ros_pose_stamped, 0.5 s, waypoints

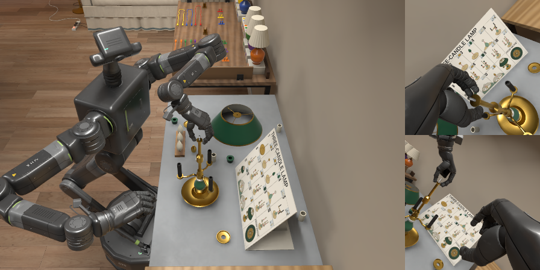R 323 -373 341, 36 54 -76, 42 64 65, 28, tips 15 17 124, 15 76 126, 7 44 74, -10 41 66, -21 39 59. L 374 -36 342, 1 0 -100, -99 -12 -1, 25, tips 15 -27 124, 24 -67 125, 7 -67 126, -10 -40 66, -22 -39 59. Base. Camera 681 -864 1197, -24 69 -69, 94 33 0
right_pose: {position: {x: 0.3232, y: -0.3727, z: 0.3408}, orientation: {x: 0.269, y: 0.899, z: 0.331, w: 0.100}}
right_gripper: {position: 0.0275}
right_thumb: {thumb_x: 0.0153, thumb_y: 0.0173, thumb_z: 0.1244}
right_index: {index_x: 0.0149, index_y: 0.0758, index_z: 0.1256}
right_middle: {middle_x: 0.0066, middle_y: 0.0438, middle_z: 0.0738}
right_ring: {ring_x: -0.0098, ring_y: 0.0407, ring_z: 0.0657}
right_little: {little_x: -0.0212, little_y: 0.0393, little_z: 0.0593}
left_pose: {position: {x: 0.3741, y: -0.0355, z: 0.3423}, orientation: {x: -0.749, y: 0.663, z: -0.002, w: 0.002}}
left_gripper: {position: 0.0249}
left_thumb: {thumb_x: 0.0153, thumb_y: -0.0268, thumb_z: 0.1244}
left_index: {index_x: 0.0238, index_y: -0.0667, index_z: 0.1251}
left_middle: {middle_x: 0.0067, middle_y: -0.0667, middle_z: 0.1255}
left_ring: {ring_x: -0.0097, ring_y: -0.0399, ring_z: 0.0657}
left_little: {little_x: -0.0216, little_y: -0.0394, little_z: 0.0594}
base: {forward: 0.0000, left: 0.0000, turn_left: 0.000}

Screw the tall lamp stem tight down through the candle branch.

right_pose: {position: {x: 0.3231, y: -0.3738, z: 0.3404}, orientation: {x: 0.269, y: 0.899, z: 0.331, w: 0.099}}
right_gripper: {position: 0.0273}
right_thumb: {thumb_x: 0.0151, thumb_y: 0.0171, thumb_z: 0.1244}
right_index: {index_x: 0.0149, index_y: 0.0759, index_z: 0.1256}
right_middle: {middle_x: 0.0066, middle_y: 0.0434, middle_z: 0.0731}
right_ring: {ring_x: -0.0098, ring_y: 0.0407, ring_z: 0.0658}
right_little: {little_x: -0.0209, little_y: 0.0394, little_z: 0.0594}
left_pose: {position: {x: 0.3726, y: -0.0355, z: 0.3419}, orientation: {x: -0.712, y: 0.702, z: 0.001, w: 0.000}}
left_gripper: {position: 0.0043}
left_thumb: {thumb_x: 0.0153, thumb_y: -0.0318, thumb_z: 0.1244}
left_index: {index_x: 0.0237, index_y: -0.0627, index_z: 0.1251}
left_middle: {middle_x: 0.0067, middle_y: -0.0623, middle_z: 0.1251}
left_ring: {ring_x: -0.0097, ring_y: -0.0395, ring_z: 0.0654}
left_little: {little_x: -0.0214, little_y: -0.0394, little_z: 0.0594}
base: {forward: 0.0001, left: 0.0000, turn_left: 0.000}
